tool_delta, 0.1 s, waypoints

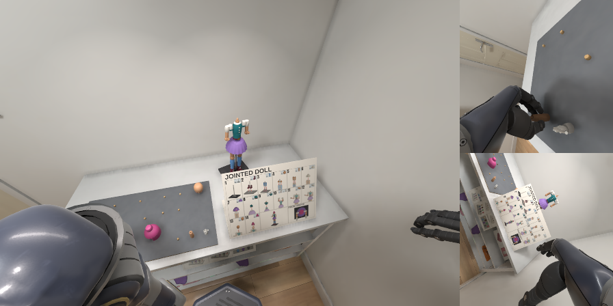R 456 354 91, 27 94 22, -62 0 78, 96, tips 15 -12 123, 21 106 124, 4 106 125, -13 107 122, -28 104 102. L -565 689 162, -22 91 -36, 84 -1 -54, 10, tips 15 -32 125, 24 -58 126, 7 -58 126, -10 -41 66, -22 -39 59. Base. Camera 729, 0 68 74, 100 0 0

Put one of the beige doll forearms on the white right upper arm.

R500499500501500500500 L498500495501500500490t500490497i499505498m500503498r500500495l501499497 B500500500
